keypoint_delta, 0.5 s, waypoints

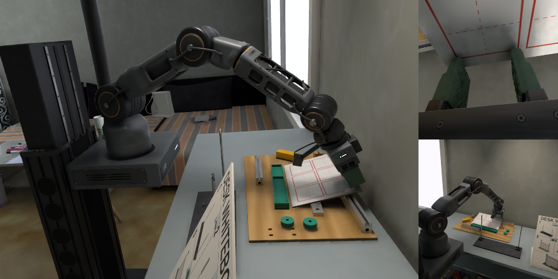R 327 372 712, 45 89 -1, 8 -3 100, 50. Base. Camera 446, -3 33 94, 100 9 0

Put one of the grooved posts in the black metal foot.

R500520501500499499500499499 B500500500
